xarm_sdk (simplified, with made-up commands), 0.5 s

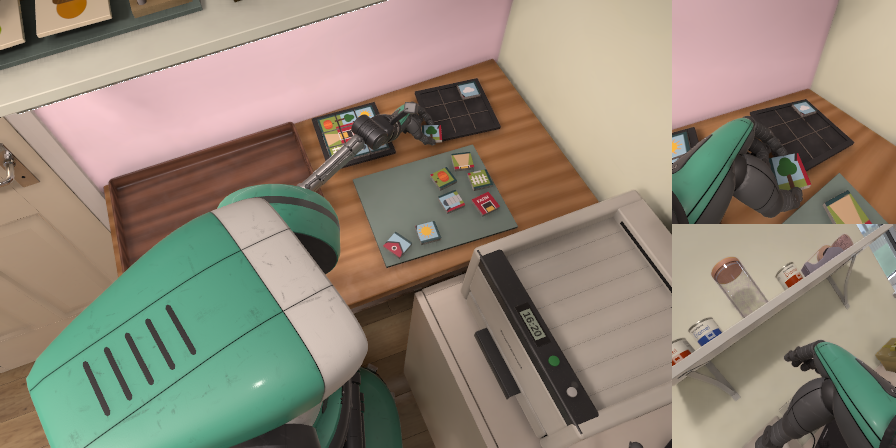R 517 -148 379, 60 78 -15, 79 -56 26, 96, tips 15 -12 123, 21 106 124, 4 106 125, -13 107 122, -28 104 102. L 344 659 57, 71 -5 -70, -7 -100 0, 29, tips 14 -15 124, 14 -72 125, 6 -45 63, -10 -42 56, -22 -41 51. Base. Camera 152 -181 1096, -4 50 -87, 100 -4 -7
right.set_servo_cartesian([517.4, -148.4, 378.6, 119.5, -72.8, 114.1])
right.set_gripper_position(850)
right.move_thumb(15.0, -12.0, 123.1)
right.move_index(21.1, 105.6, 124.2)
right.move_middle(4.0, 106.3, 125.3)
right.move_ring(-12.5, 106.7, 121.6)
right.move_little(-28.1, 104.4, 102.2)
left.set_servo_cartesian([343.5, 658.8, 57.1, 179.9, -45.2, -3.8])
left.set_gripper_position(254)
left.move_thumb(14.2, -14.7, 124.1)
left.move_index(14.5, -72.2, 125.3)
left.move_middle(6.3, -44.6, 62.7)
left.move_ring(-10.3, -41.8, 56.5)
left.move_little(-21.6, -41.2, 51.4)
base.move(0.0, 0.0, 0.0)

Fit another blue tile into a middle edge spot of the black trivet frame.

right.set_servo_cartesian([517.5, -148.3, 378.5, 119.5, -72.8, 114.1])
right.move_thumb(14.9, -12.0, 123.1)
left.set_servo_cartesian([371.9, 745.5, 42.9, 180.3, -45.3, 8.9])
left.set_gripper_position(121)
left.move_thumb(14.9, -28.7, 122.2)
left.move_index(16.3, -58.5, 122.4)
left.move_middle(6.3, -44.1, 63.3)
left.move_ring(-10.3, -42.8, 56.0)
left.move_little(-21.5, -42.1, 50.5)
base.move(0.0, -0.1, 0.0)
